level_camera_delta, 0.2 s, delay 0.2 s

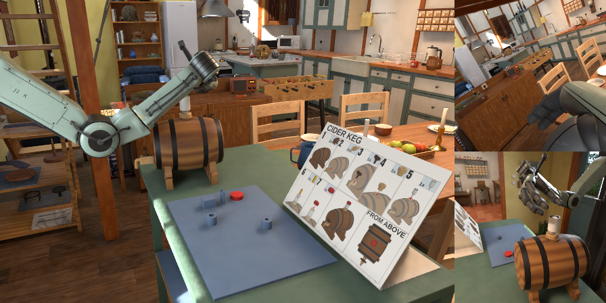R -143 215 1211, -65 50 57, 64 -3 77, 99, tips 20 -1 149, 30 115 150, 8 118 150, -13 48 79. Camera 569, 0 36 93, 100 1 0

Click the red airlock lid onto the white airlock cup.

R544528454488484472471t500514500i501484500m500482500r500500500
